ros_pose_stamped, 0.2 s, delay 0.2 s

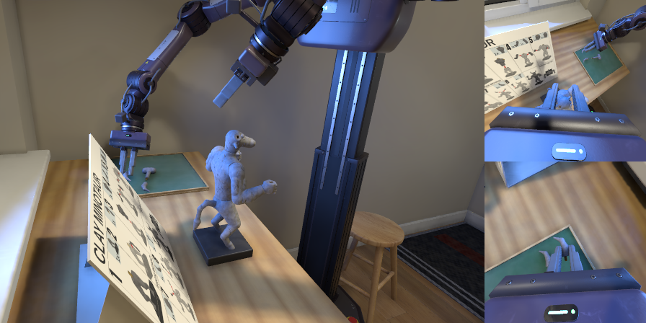R 484 -439 66, 39 30 -87, 61 -79 0, 14. L 513 -49 360, 13 -60 -79, -89 -43 18, 27. Base. Camera 1006 368 474, -76 -55 -36, -61 79 8
right_pose: {position: {x: 0.4841, y: -0.4392, z: 0.0664}, orientation: {x: -0.916, y: -0.311, z: -0.241, w: 0.081}}
right_gripper: {position: 0.0141}
left_pose: {position: {x: 0.5134, y: -0.0492, z: 0.3603}, orientation: {x: 0.814, y: -0.479, z: 0.223, w: 0.240}}
left_gripper: {position: 0.0271}
base: {forward: 0.0000, left: 0.0000, turn_left: 0.000}

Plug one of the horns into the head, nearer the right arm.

right_pose: {position: {x: 0.4846, y: -0.4361, z: 0.0691}, orientation: {x: -0.913, y: -0.314, z: -0.245, w: 0.086}}
right_gripper: {position: 0.0000}
left_pose: {position: {x: 0.5137, y: -0.0489, z: 0.3597}, orientation: {x: 0.831, y: -0.449, z: 0.214, w: 0.249}}
base: {forward: -0.0001, left: -0.0001, turn_left: 0.000}
